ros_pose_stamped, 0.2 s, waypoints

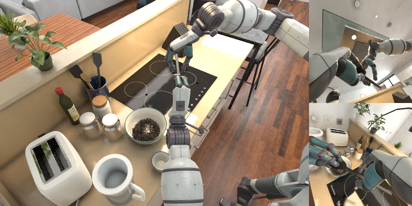R 653 -64 322, -10 15 -98, 84 55 0, 26, tips 21 35 153, 30 81 154, 6 81 154. L 592 27 329, 58 -81 -11, -7 8 -99, 2, tips 21 -46 152, 29 -68 154, 5 -67 154. Camera 328 578 861, 39 -54 -75, -81 -59 0
right_pose: {position: {x: 0.6531, y: -0.0636, z: 0.3217}, orientation: {x: -0.474, y: -0.876, z: -0.041, w: 0.079}}
right_gripper: {position: 0.0264}
right_thumb: {thumb_x: 0.0215, thumb_y: 0.0346, thumb_z: 0.1529}
right_index: {index_x: 0.0300, index_y: 0.0812, index_z: 0.1544}
right_middle: {middle_x: 0.0055, middle_y: 0.0815, middle_z: 0.1543}
left_pose: {position: {x: 0.5916, y: 0.0274, z: 0.3294}, orientation: {x: -0.232, y: 0.707, z: -0.638, w: 0.201}}
left_gripper: {position: 0.0016}
left_thumb: {thumb_x: 0.0211, thumb_y: -0.0457, thumb_z: 0.1522}
left_index: {index_x: 0.0291, index_y: -0.0678, index_z: 0.1537}
left_middle: {middle_x: 0.0053, middle_y: -0.0675, middle_z: 0.1543}

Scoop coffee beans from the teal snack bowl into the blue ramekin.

right_pose: {position: {x: 0.6529, y: -0.0635, z: 0.3219}, orientation: {x: -0.474, y: -0.876, z: -0.041, w: 0.079}}
right_gripper: {position: 0.0191}
right_thumb: {thumb_x: 0.0215, thumb_y: 0.0386, thumb_z: 0.1529}
right_index: {index_x: 0.0300, index_y: 0.0772, index_z: 0.1544}
right_middle: {middle_x: 0.0055, middle_y: 0.0765, middle_z: 0.1542}
left_pose: {position: {x: 0.5915, y: 0.0275, z: 0.3295}, orientation: {x: -0.232, y: 0.706, z: -0.638, w: 0.201}}
left_gripper: {position: 0.0000}
left_thumb: {thumb_x: 0.0245, thumb_y: -0.0747, thumb_z: 0.1402}
left_index: {index_x: 0.0289, index_y: -0.0483, index_z: 0.1446}
left_middle: {middle_x: 0.0064, middle_y: -0.0557, middle_z: 0.1484}
